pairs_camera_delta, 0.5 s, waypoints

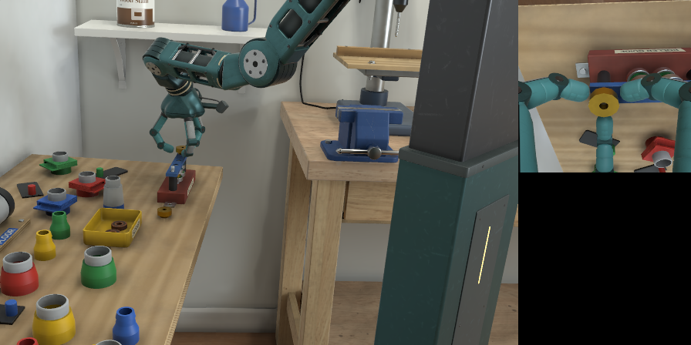R -182 -44 1407, -7 94 33, -56 24 -79, 36, tips 0 -26 137, 23 13 137, -23 13 137. Base. Camera 501, 6 -94 -33

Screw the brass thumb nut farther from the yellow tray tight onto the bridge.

position x=+2 y=+0 z=+0 rotation rx=+4.1 ry=-60.6 rz=-21.9 grip=-11 thumb thumb_x=+0 thumb_y=+5 thumb_z=+0 index index_x=-4 index_y=-3 index_z=+0 middle middle_x=+5 middle_y=-3 middle_z=+0 | base forward=+0 left=+0 turn_left=+0.0
